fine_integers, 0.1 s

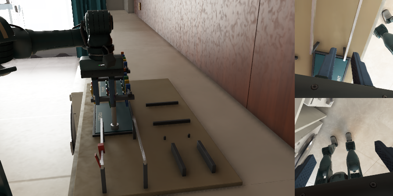R 395 -133 258, 0 0 -100, 0 -100 0, 110. L 351 344 181, -1 1 -100, -72 -69 0, 29. Base. Camera 878 -189 481, -54 75 -37, 82 58 -2
39487,-13297,25768,-31416,27,-11,11000,35072,34390,18099,-28822,12269,231,2851,0,0,0

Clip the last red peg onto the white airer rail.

39489,-13305,25763,-31407,26,-3,11000,38268,30040,17499,-28819,12287,186,2851,10,-1,-3
